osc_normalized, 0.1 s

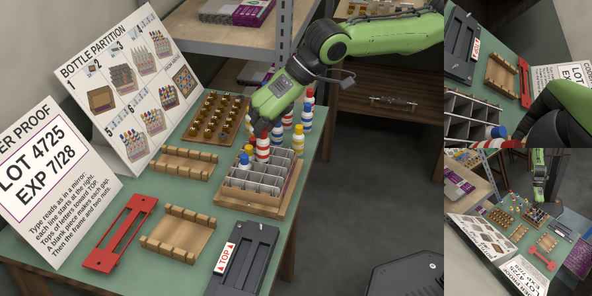R 519 -226 146, 13 -36 -92, 94 35 -1, 6, tips 15 31 124, 16 60 125, 7 45 63, -11 43 56. Base. Camera 808 456 688, -22 -75 -62, -95 31 -5

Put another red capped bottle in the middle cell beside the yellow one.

[0.003, 0.003, -0.037, 0.000, 0.000, 0.000, 1.00, 0.000, 0.000, 0.000, 0.000, 0.000, 0.000, 0.000, 0.000, 0.000, 0.000, 0.000, 0.000, 0.000, 0.000, 0.000]
